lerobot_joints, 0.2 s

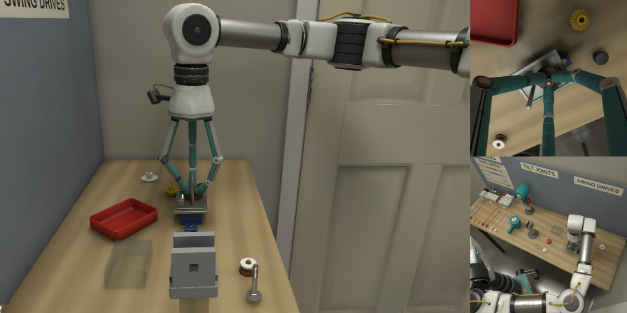R joints 94 27 -85 82 -92 94 -14, 582 -36 56, 0 0 -100, -35 -94 0, 9, tips 0 -10 199, 10 5 199, -10 6 199. Torso joints 286. Base. Camera 174 432 361, 52 -78 -36, -82 -56 3
{"j1.pos": 93.8, "j2.pos": 26.6, "j3.pos": -85.4, "j4.pos": 82.4, "j5.pos": -92.1, "j6.pos": 93.6, "j7.pos": -13.7, "grip.pos": 5, "thumb_x.pos": 0.0, "thumb_y.pos": -10.1, "thumb_z.pos": 198.8, "index_x.pos": 9.6, "index_y.pos": 5.2, "index_z.pos": 199.0, "middle_x.pos": -9.8, "middle_y.pos": 5.7, "middle_z.pos": 199.5, "t1.pos": 285.8, "forward.pos": 0.0, "left.pos": 0.0, "turn_left.pos": 0.0}

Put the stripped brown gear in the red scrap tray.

{"j1.pos": 96.4, "j2.pos": 26.2, "j3.pos": -84.1, "j4.pos": 81.9, "j5.pos": -90.2, "j6.pos": 96.4, "j7.pos": -13.8, "grip.pos": 0, "thumb_x.pos": 0.0, "thumb_y.pos": -4.8, "thumb_z.pos": 196.9, "index_x.pos": 2.4, "index_y.pos": 1.1, "index_z.pos": 196.1, "middle_x.pos": -1.6, "middle_y.pos": 1.0, "middle_z.pos": 196.2, "t1.pos": 285.9, "forward.pos": 0.0, "left.pos": -0.1, "turn_left.pos": 0.0}
